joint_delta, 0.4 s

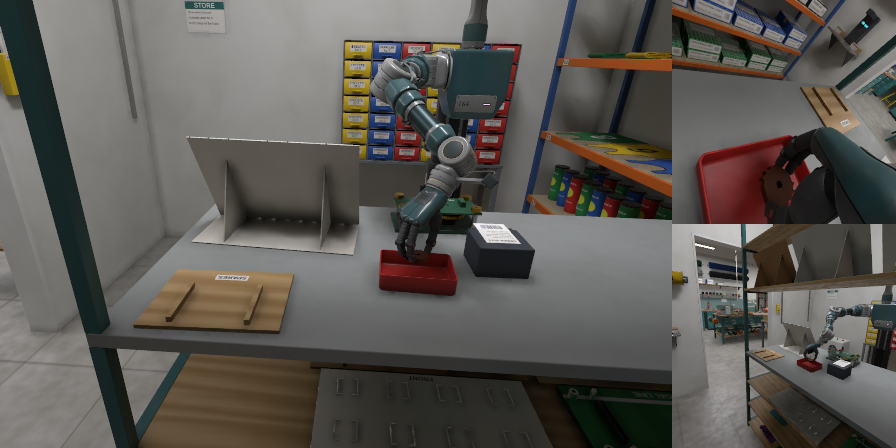R joints 88 25 -119 56 -115 65 -79, 720 -248 65, 1 0 -100, 59 -81 1, 39, tips 15 19 124, 24 73 125, 7 73 125, -10 43 56, -22 42 51. Torso joints 763. Base. Camera 1497 -418 455, -92 -1 -39, -2 100 2

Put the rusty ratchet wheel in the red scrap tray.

R457477497452490468506485t501512498i498494499m500493498r500499500l501500500 B500500500
